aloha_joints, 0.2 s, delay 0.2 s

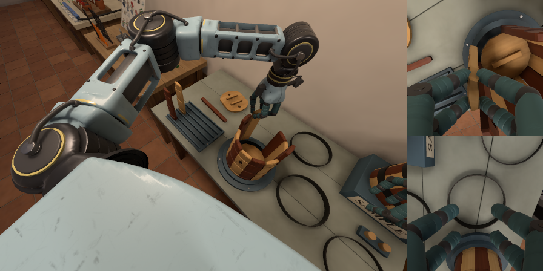R joints 90 87 -83 126 94 -95 -133, 370 -340 241, 0 0 -100, -99 13 0, 35, tips 19 -26 131, 19 26 131, -19 26 131, -19 -26 131. L joints 99 19 -94 86 -82 90 -68, 485 31 252, 0 1 -100, -70 -72 -1, 4, tips 19 9 130, 19 -12 130, -19 -11 130, -19 10 130. Torso joints 702. Base. Head 32 59. Camera 111 33 626, 43 27 -86, 52 -85 0
[1.724, 0.331, -1.633, 1.496, -1.432, 1.578, -1.184, 0.04, 0.019, 0.009, 0.130, 0.019, -0.012, 0.130, -0.019, -0.011, 0.130, -0.019, 0.010, 0.130, 1.566, 1.510, -1.454, 2.192, 1.637, -1.661, -2.321, 0.32, 0.019, -0.026, 0.131, 0.019, 0.026, 0.131, -0.019, 0.026, 0.131, -0.019, -0.026, 0.131, 0.702, 0.000, 0.000, 0.000, 0.551, 1.035]

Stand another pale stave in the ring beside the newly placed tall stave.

[1.707, 0.356, -1.642, 1.542, -1.449, 1.556, -1.196, 0.00, 0.019, -0.009, 0.120, 0.019, 0.016, 0.114, -0.019, 0.016, 0.115, -0.019, -0.016, 0.115, 1.565, 1.511, -1.455, 2.191, 1.637, -1.660, -2.324, 0.32, 0.019, -0.026, 0.131, 0.019, 0.026, 0.131, -0.019, 0.026, 0.131, -0.019, -0.026, 0.131, 0.703, 0.000, 0.000, 0.000, 0.551, 1.035]
